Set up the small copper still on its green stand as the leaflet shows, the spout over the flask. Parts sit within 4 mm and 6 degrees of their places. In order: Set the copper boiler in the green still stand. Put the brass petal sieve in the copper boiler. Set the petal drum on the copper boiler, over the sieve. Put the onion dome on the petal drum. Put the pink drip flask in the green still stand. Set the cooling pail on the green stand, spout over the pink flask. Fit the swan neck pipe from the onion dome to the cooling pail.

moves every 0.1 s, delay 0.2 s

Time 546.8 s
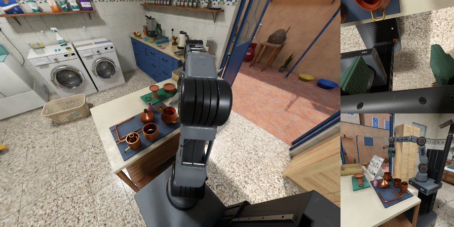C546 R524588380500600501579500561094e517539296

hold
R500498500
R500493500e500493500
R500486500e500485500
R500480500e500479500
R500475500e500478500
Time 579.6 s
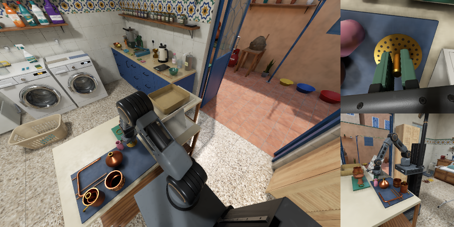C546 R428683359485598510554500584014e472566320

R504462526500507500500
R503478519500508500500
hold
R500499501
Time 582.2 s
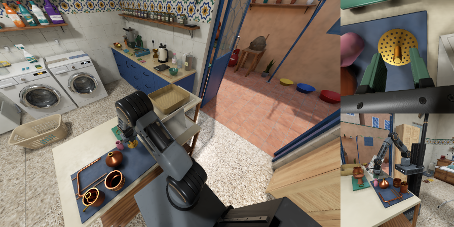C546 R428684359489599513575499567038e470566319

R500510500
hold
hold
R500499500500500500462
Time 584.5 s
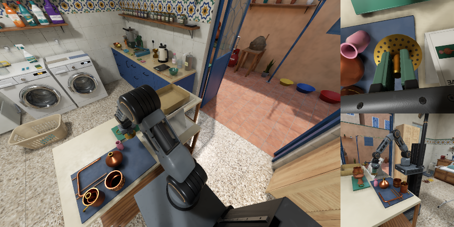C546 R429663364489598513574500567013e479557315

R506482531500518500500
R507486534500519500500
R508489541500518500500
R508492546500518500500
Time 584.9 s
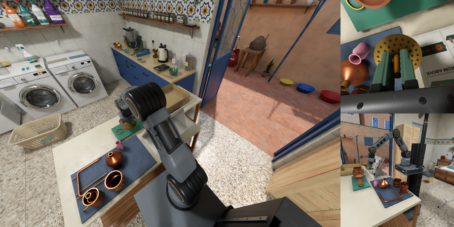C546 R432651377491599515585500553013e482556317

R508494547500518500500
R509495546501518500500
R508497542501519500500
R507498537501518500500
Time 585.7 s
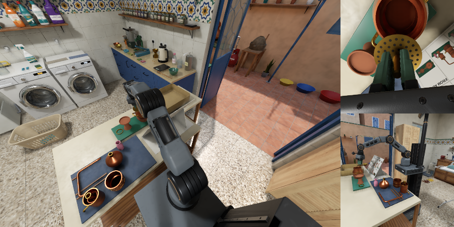C546 R438646412500599517600500502013e481573334

R503512517
R501513507
R500508501
hold
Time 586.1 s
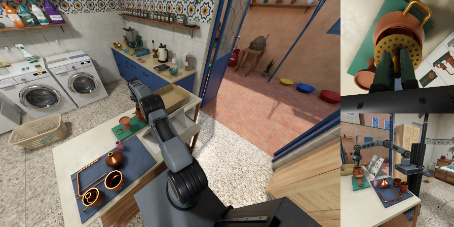C546 R440649422501599517600500495013e480585341

hold
hold
R500501500
R500503500
R500505500
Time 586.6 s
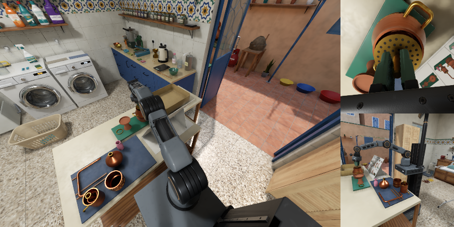C546 R440652423501599517600500495013e480586342

R500505500
R500505500
R500505500
R500505499
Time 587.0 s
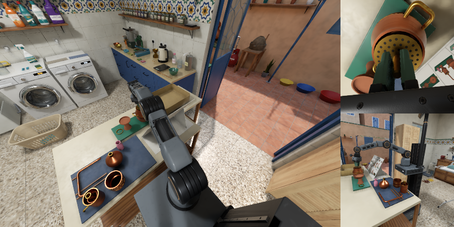C546 R440653423501599517600500495013e480587342

R500505499
R500505500
R500506500
R500505500
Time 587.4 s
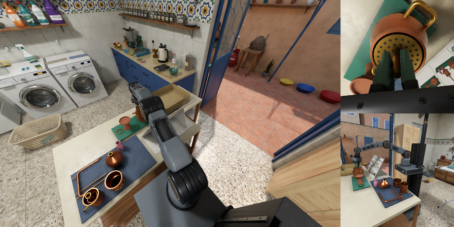C546 R440655423501599517600500495013e480588342

R500505500
R500505500
R500505500
R500505500
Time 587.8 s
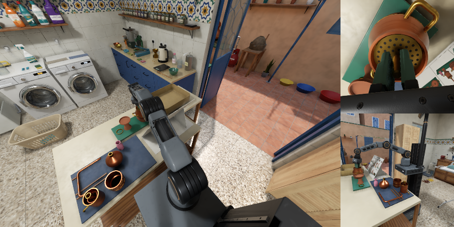C546 R440658423501599517600500495013e480589343

R500505500
R500505500
R500505500
R500500500
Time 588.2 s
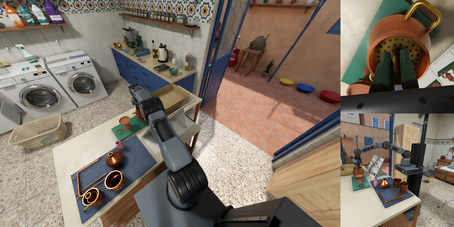C546 R440660423501599517600500495013e479590343

hold
hold
hold
hold
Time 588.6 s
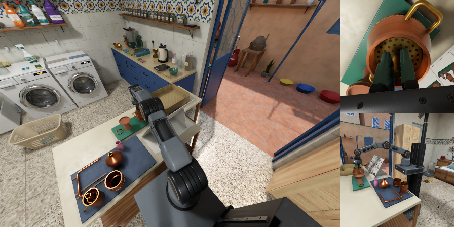C546 R440660423501599517600500495013e479590343

hold
R500500500500500500514
hold
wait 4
R501499500
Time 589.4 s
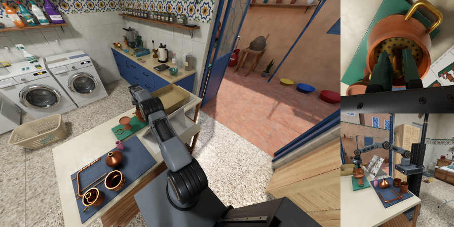C546 R440661423501599517600500495025e479590343

R500491500
R500482500
R500475498
R500473496500500500507
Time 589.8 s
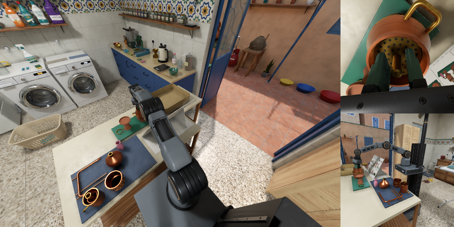C546 R440659423501599517600500495027e480589343

R500478484
R499486469500499500500
R499494455499498500500
R499500448498497500500
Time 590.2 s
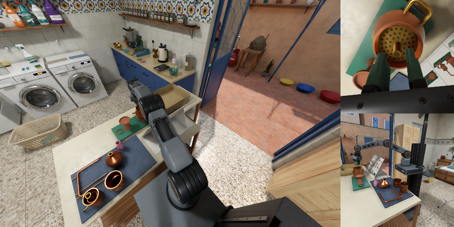C546 R440649420501599517600500495027e481582339

R500505445497497500500
R499507444497497500500
R499508444497497500500
R499509445498497499500
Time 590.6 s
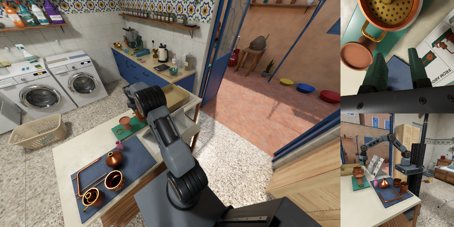C546 R440649399500599515600500499034e483564328

R499509445498497499500
R499509445497497500500
R497509445497498500500
R495509446498498500500
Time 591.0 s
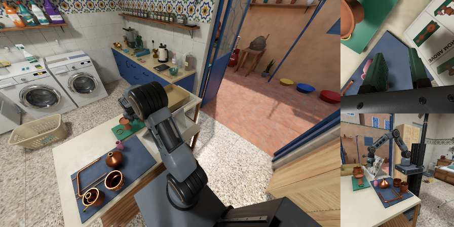C546 R439652375500599513600500503034e484555316

R492509446498497500500
R490510446497497500500
R487510447497497500500
R484510448498497500500
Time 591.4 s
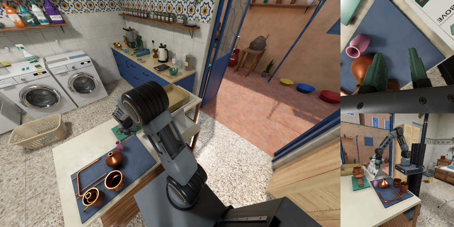C546 R437656352499599510600500507034e484549306

R482511448497497500500
R480511449497496500500
R477511450497496499500
R476511450497497499500
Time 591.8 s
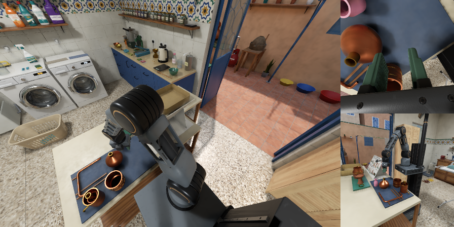C546 R431661330499600507599500511034e481548298

R475511451497497500500
R475511452498497500500
R476511455498497500500
R479510459498497500500
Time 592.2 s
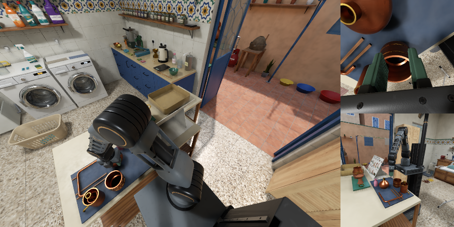C546 R422665308500600503599500517034e474551291

R484507469498498500500
R489504480498499500500
R494502490
hold
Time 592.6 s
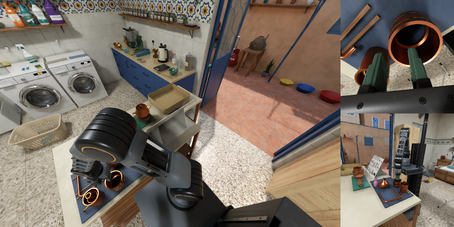C546 R414669291500600501598499520034e467554284

hold
hold
R499505505
R499510509500499501500
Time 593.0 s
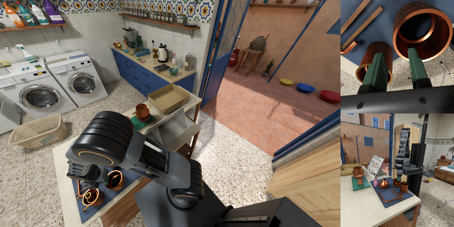C546 R412670288500600500598500521034e466555283

R500515508
R500518504
R500519501
R500519501
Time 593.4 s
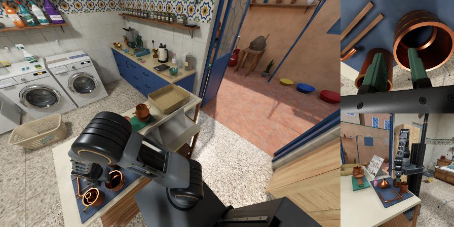C546 R412674291500600500598500522034e464557285

R500517500
R500514500
R500508500
hold
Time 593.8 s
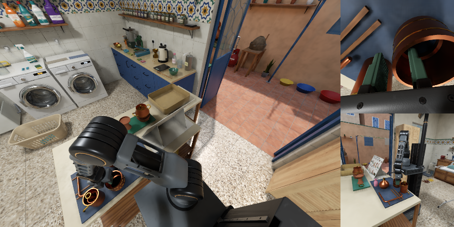C546 R412682291500600500598500522034e459562285

hold
R500499500500500500466
hold
hold
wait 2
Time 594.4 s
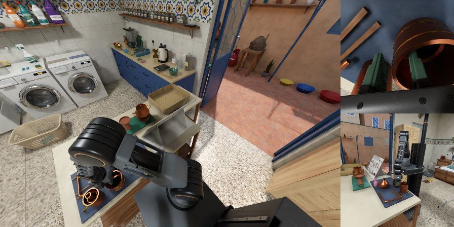C546 R412683291499600500598501522034e458563286

hold
hold
hold
hold
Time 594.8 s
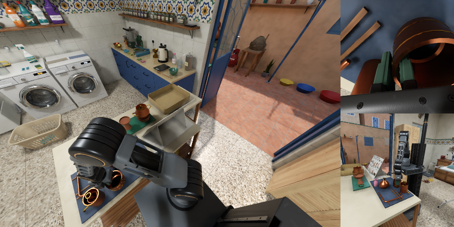C546 R412683291499600500598501522010e458563286

hold
R500491500
R500480500
R501467501
R501457504
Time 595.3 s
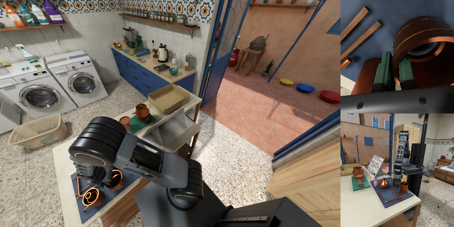C546 R412681291499600500598501522010e459562285

R501451509
R503449514
R505451521
R506456528
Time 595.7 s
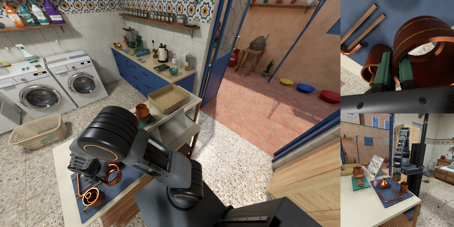C546 R412663294499600500598501522010e469553285

R507466533500494499500
R507475536500488499500
R508483541500484500500
R509488546500483500500
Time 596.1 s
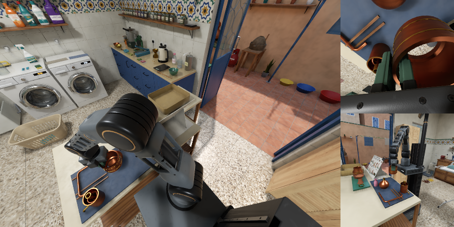C546 R415646306500600500596500527010e480546287

R510492550500484500500
R511496552500486499500
R512497553500487499500
R512497554501487500500
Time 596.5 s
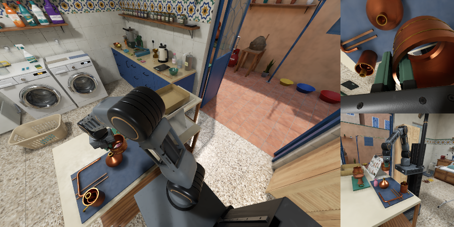C546 R419641326499600499587501549010e483546294

R512497554501487500500
R511497553501487500500
R511497553501487500500
R511497554500487500500
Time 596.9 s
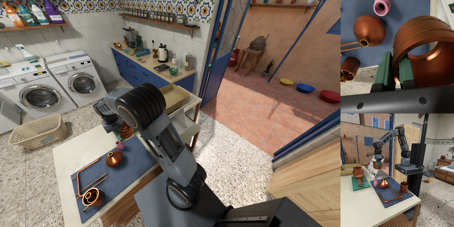C546 R424640349500600499576501565010e482549303

R511497554500487500500
R511497553501487500500
R511497553501486500500
R511497553501486500500
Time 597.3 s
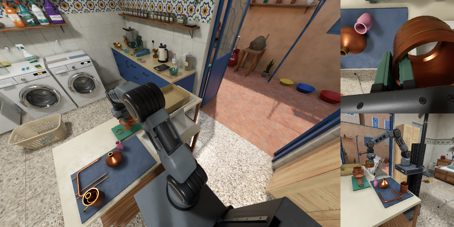C546 R429639371500600499562501578010e482555314

R511498550501484500500
R510499546501483500500
R509500541501486500500
R508502538501490499500
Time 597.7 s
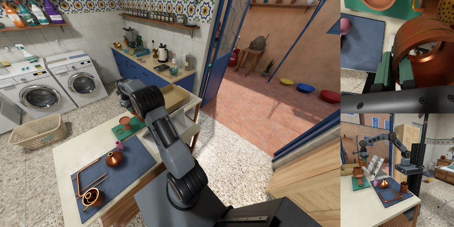C546 R433638393500600499543501590010e481564326

R507506534
R506510529500498500500
R503513518
R501513507
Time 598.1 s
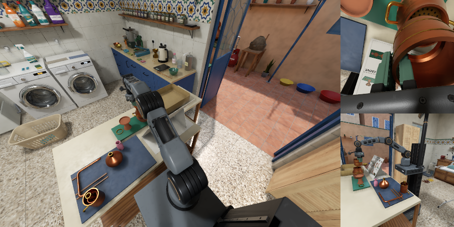C546 R437640409501600499531500595010e480577336

R500508501
hold
hold
hold
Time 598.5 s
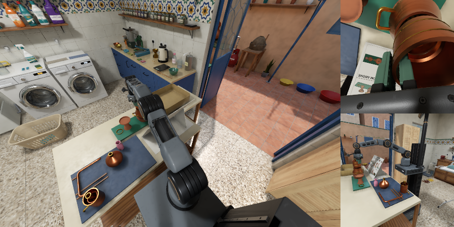C546 R437644412500600499531500595010e479584340

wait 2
R500500500
R499502500501500500500
R499504500
R499504500
R499504500
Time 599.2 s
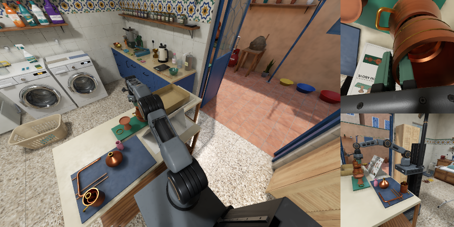C546 R437645412500600500531500595010e479584340

R500505500
R500505500
R501504500
R500504500
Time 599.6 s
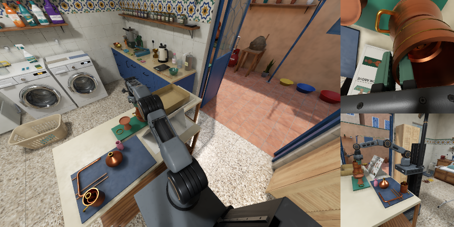C546 R437647412500600500531500595010e479585340

R500504500
R500504500
R500504500
R500504500
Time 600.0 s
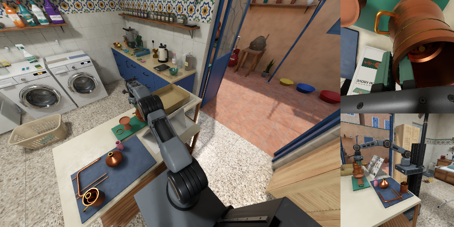C546 R437649412500600500531500595010e479585341

R500504500
R500500500500500500500
hold
hold
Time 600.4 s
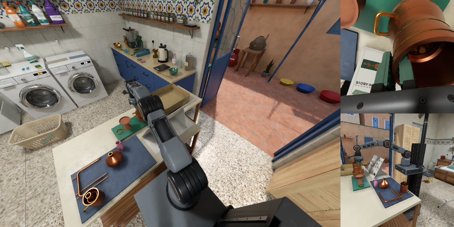C546 R437650412500600501531499595010e479585341

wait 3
R500500500500500499524
R500500500499500499500
hold
hold
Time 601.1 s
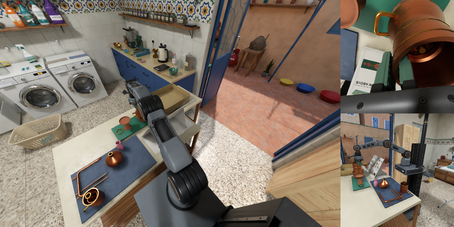C546 R437650412500600501531499595010e479585341

R500500500500500500500
R500500500
hold
R500494500
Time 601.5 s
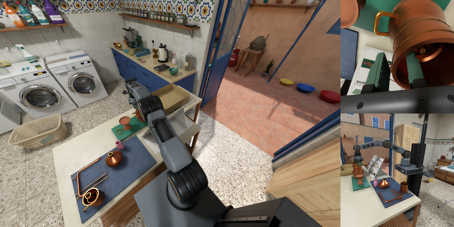C546 R437650412501600500531500595033e479586341

R500484500
R500476499
R500472498500500500512
R497475489
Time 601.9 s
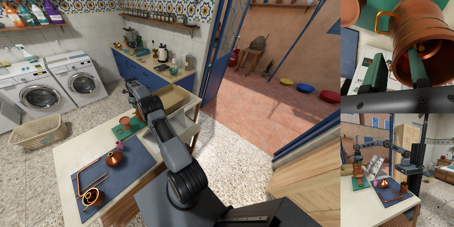C546 R437647412501600500531500595034e479585340

R494484475500499501500
R490494461500495503500
R488502451500490507500
R487507447500487508500
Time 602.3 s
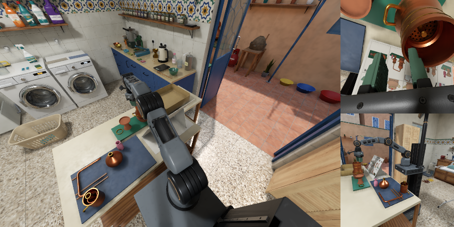C546 R436638407500600500531500595039e480577336

R487509445500488508500
R487511445500489507500
R487512445500490507500
R487511446499490507500
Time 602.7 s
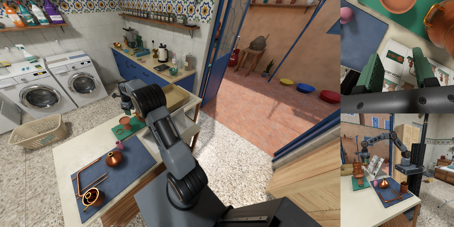C546 R430640386489599500515502599046e482560323

R487511446499490507500
R487512446500490507500
R486513445500489507500
R487513448500488508500
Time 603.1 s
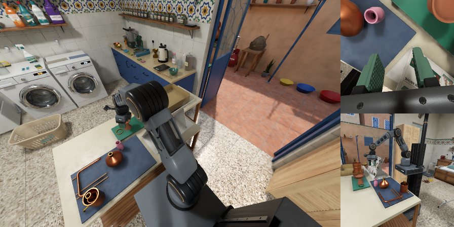C546 R425645362479598498499502600046e484552311

R488513452500488508500
R490514458500491506500
R492518464
R494519475
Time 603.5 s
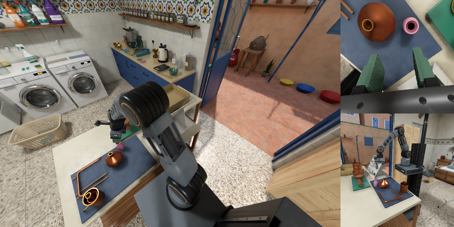C546 R419650340469595494482500598046e484548303

R497518488
R500513497
hold
hold
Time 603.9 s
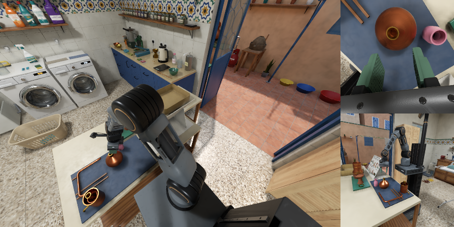C546 R417658329467594493479500598046e481549301

hold
hold
R493502499
R487504496
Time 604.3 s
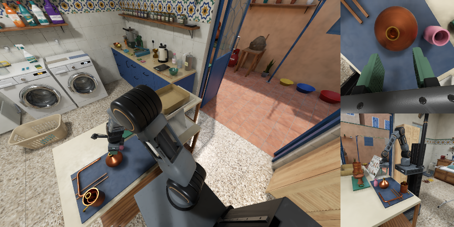C546 R417659329467594493479500598046e480550302

R481508494
R480511494500500501500
R484514495
R489515496
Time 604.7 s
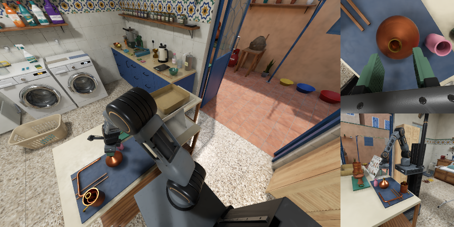C546 R411662327467594493479500598046e477552302

R494516498
R498517500
R501516500
R501513500
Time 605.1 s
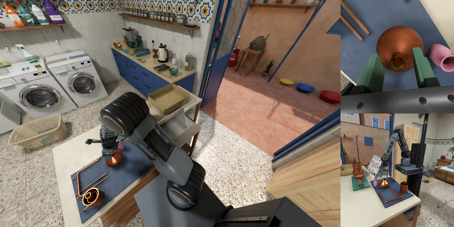C546 R406669326467594493479500598046e471556303

R500507500
hold
R500500500
R501500500500500500460
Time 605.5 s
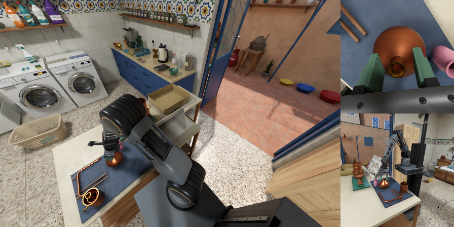C546 R406673326467594493479500598046e468559305

R500500500500500500460
R500500500500500500460
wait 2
R500499500500500500463
hold
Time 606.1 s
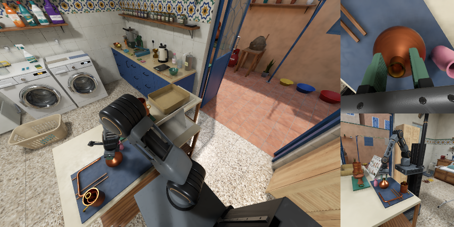C546 R407673326467594493479500598032e468559305

hold
hold
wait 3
R500491500
R500481501
